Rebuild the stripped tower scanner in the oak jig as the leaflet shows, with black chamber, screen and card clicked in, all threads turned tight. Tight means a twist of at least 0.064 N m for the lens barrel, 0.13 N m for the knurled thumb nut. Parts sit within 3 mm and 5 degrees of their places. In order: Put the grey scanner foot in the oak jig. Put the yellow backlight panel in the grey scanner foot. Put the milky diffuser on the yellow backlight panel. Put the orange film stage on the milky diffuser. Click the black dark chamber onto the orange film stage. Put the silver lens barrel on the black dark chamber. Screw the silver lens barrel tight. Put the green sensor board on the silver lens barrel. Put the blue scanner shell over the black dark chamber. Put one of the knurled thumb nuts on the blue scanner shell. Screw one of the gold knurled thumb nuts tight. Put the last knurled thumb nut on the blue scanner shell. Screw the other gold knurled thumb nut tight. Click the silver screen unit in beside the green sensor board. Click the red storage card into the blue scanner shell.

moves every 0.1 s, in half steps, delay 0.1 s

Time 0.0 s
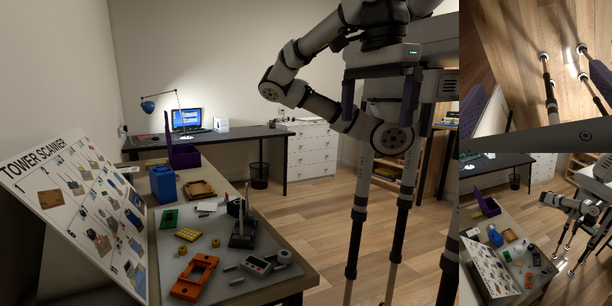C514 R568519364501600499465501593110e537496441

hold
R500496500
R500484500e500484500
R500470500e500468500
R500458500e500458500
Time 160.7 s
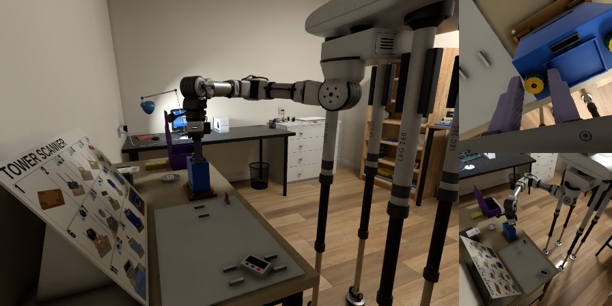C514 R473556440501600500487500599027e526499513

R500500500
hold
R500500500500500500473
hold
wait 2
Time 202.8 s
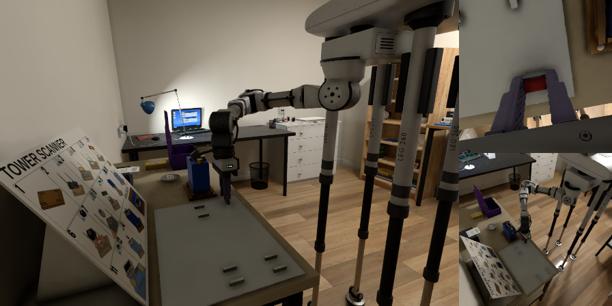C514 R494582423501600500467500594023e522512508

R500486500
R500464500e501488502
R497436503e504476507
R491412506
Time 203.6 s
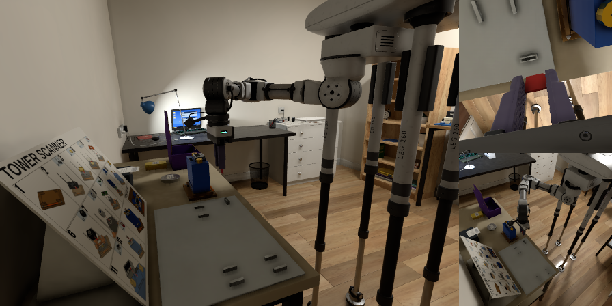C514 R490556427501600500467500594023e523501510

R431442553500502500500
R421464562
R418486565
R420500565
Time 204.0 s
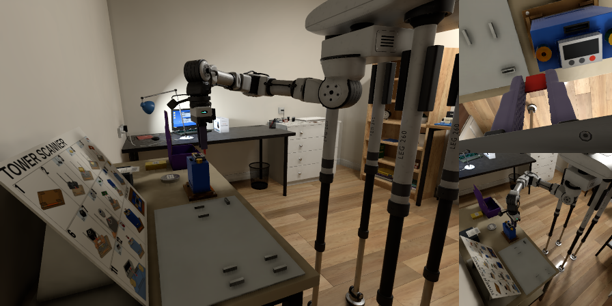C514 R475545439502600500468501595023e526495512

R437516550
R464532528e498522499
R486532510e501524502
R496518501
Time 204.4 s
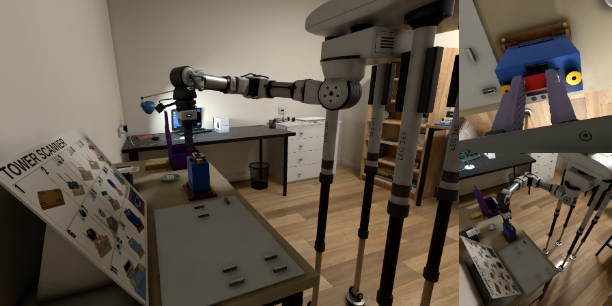C514 R464550449501600500468500595023e526498513

R500504500500502500500
hold
hold
hold
R500506500
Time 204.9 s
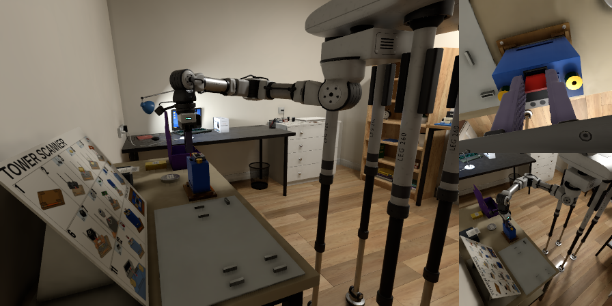C514 R464550449501600500469500595023e526499513

R500512500500498500500
R499516498
R499514498
R500516500
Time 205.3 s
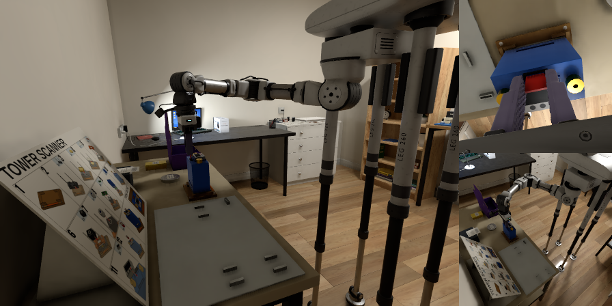C514 R464553449501600500468500595023e526500513

R500516500
R500512500
hold
hold
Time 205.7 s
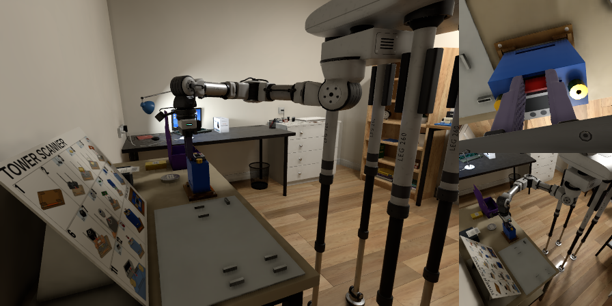C514 R464555448501600500468500595023e526501513

R500510500
R500518500
R500520500
R500520500
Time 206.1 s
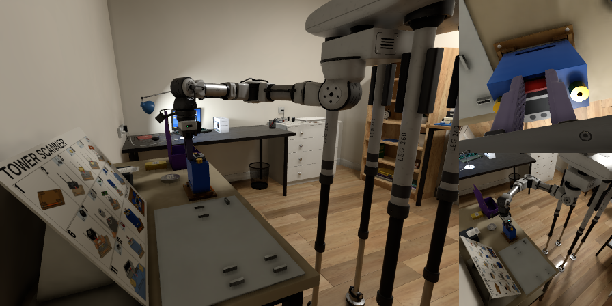C514 R464557448501600500468500595023e526502513

R500518500500500500500
hold
R500512500
R500506500
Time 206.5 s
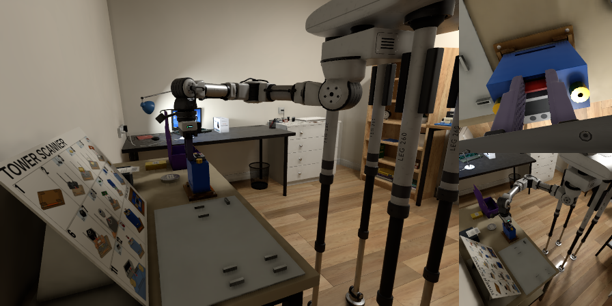C514 R464557448501600500468500595023e526502513

R500498500
R500492500
R500490500
hold
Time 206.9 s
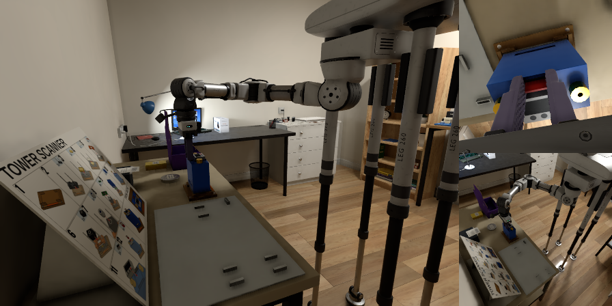C514 R464556448501600500468500595023e526501513

hold
hold
R500502500
R500508500
hold
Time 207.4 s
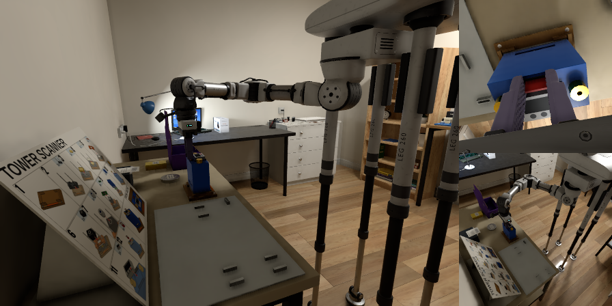C514 R464556448501600500468500595023e526501513

hold
hold
R500506500500500500514
hold
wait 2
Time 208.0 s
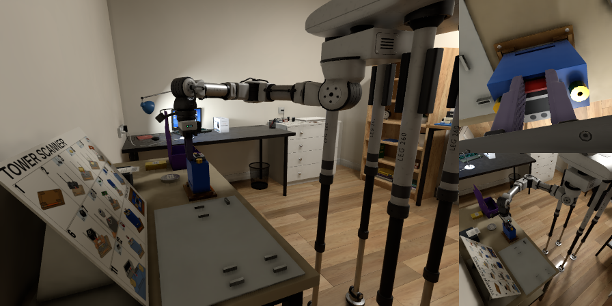C514 R464556448501600500468500595023e526501513

hold
hold
R501490502
R500472500
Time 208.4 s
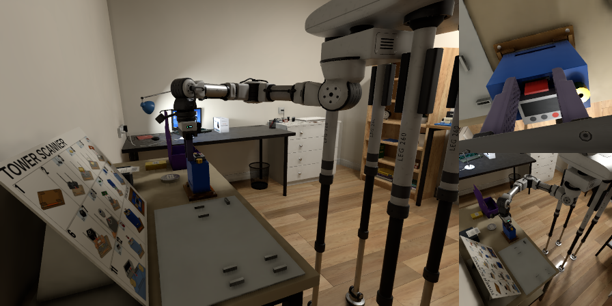C514 R464557448501600500468500595037e526502513

R500450500
R502434499
R502436499
R500450500
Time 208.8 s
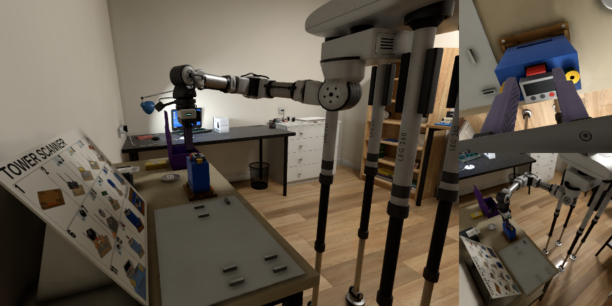C514 R464545449501600500468500595037e526497512

R500468500
R500484500
hold
hold
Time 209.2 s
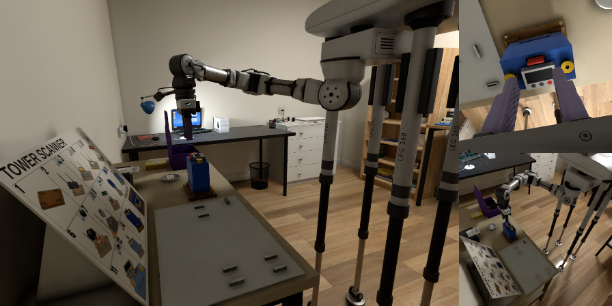C514 R464539449501600500468500595037e526493512

hold
hold
hold
hold
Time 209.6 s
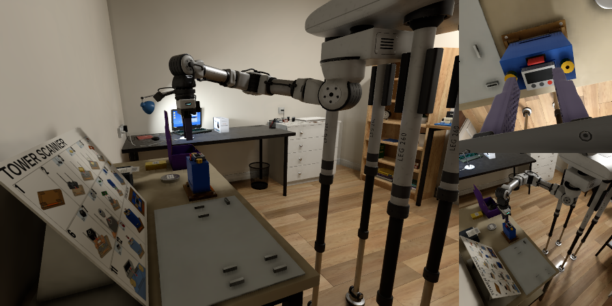C514 R464539449501600500468500595037e526493512

hold
hold
hold
hold
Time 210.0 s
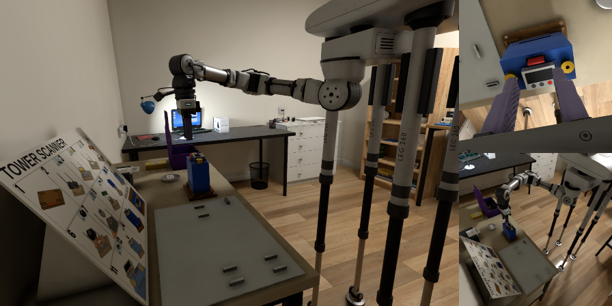C514 R464539449501600500468500595037e526493512

done
